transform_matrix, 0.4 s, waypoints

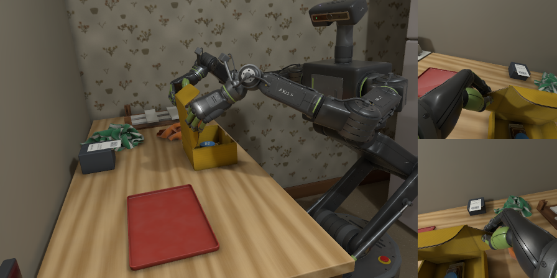R 601 -255 185, 39 60 -70, 84 -54 0, 0, tips 15 40 124, 20 52 125, 4 53 125, -13 54 123, -28 50 109. L 651 36 184, 17 -69 -71, -97 -23 -1, 0, tips 15 -39 124, 21 -50 125, 4 -51 125, -13 -52 122, -27 -49 110. Base. Camera 971 932 456, -36 -87 -33, -91 40 -8
right matrix: 0.376 0.843 0.385 0.601 0.593 -0.538 0.599 -0.255 0.712 0.003 -0.702 0.185; gripper: 0.000; thumb: 0.015 0.040 0.124; index: 0.020 0.052 0.125; middle: 0.004 0.053 0.125; ring: -0.013 0.054 0.123; little: -0.028 0.050 0.109
left matrix: 0.156 -0.973 0.171 0.651 -0.688 -0.231 -0.688 0.036 0.709 -0.010 -0.705 0.184; gripper: 0.000; thumb: 0.015 -0.039 0.124; index: 0.021 -0.050 0.125; middle: 0.004 -0.051 0.125; ring: -0.013 -0.052 0.122; little: -0.027 -0.049 0.110
base: 0.000 0.000 0.000

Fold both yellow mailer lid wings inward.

right matrix: 0.543 0.633 0.552 0.591 0.445 -0.774 0.450 -0.250 0.712 0.001 -0.702 0.184; thumb: 0.019 0.072 0.107; index: 0.019 0.033 0.117; middle: 0.004 0.047 0.121; ring: -0.012 0.047 0.119
left matrix: 0.370 -0.852 0.371 0.640 -0.599 -0.524 -0.606 0.035 0.710 0.003 -0.704 0.182; thumb: 0.019 -0.070 0.109; index: 0.019 -0.032 0.116; middle: 0.005 -0.044 0.121; ring: -0.012 -0.046 0.120; little: -0.027 -0.050 0.109
